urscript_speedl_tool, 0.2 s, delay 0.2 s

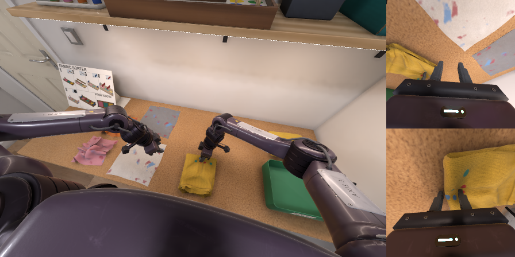R 52 694 301, -24 96 -11, -22 -17 -96, 36. L -168 581 305, 23 95 21, -44 -9 89, 36. Base. Camera 712, 0 81 59, 100 0 0

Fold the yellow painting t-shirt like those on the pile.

speedl(in_tool([0.000, 0.004, 0.000, 0.01, 0.01, 0.00]), a=5) # right
rq_move(191) # right
speedl(in_tool([0.000, 0.000, 0.000, 0.00, 0.00, 0.00]), a=5) # left
rq_move(171) # left
set_base([0.000, 0.000, 0.00])
